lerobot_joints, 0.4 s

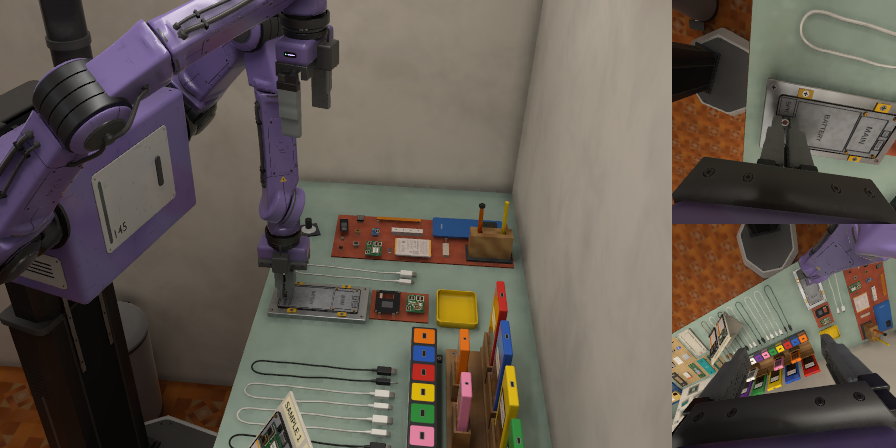R joints 143 -2 76 58 93 134 -169, 419 60 493, 0 0 -100, 0 100 0, 94. L joints 142 -8 14 139 -34 -4 -23, 308 175 32, 0 0 -100, 96 28 0, 9. Torso joints 748. Base. Camera 837 -819 955, -32 76 -56, 92 39 0
{"right_j1.pos": 142.7, "right_j2.pos": -1.9, "right_j3.pos": 75.8, "right_j4.pos": 58.3, "right_j5.pos": 93.4, "right_j6.pos": 133.8, "right_j7.pos": -168.6, "right_grip.pos": 100, "left_j1.pos": 142.4, "left_j2.pos": -7.9, "left_j3.pos": 13.5, "left_j4.pos": 139.0, "left_j5.pos": -33.9, "left_j6.pos": -4.0, "left_j7.pos": -22.6, "left_grip.pos": 9, "t1.pos": 748.3, "forward.pos": 0.0, "left.pos": 0.0, "turn_left.pos": 0.0}

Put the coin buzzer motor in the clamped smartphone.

{"right_j1.pos": 142.7, "right_j2.pos": -2.0, "right_j3.pos": 75.7, "right_j4.pos": 58.2, "right_j5.pos": 93.4, "right_j6.pos": 133.9, "right_j7.pos": -168.7, "right_grip.pos": 100, "left_j1.pos": 141.5, "left_j2.pos": -8.6, "left_j3.pos": 13.2, "left_j4.pos": 138.6, "left_j5.pos": -34.1, "left_j6.pos": -3.1, "left_j7.pos": -22.7, "left_grip.pos": 6, "t1.pos": 748.3, "forward.pos": 0.0, "left.pos": 0.0, "turn_left.pos": 0.0}
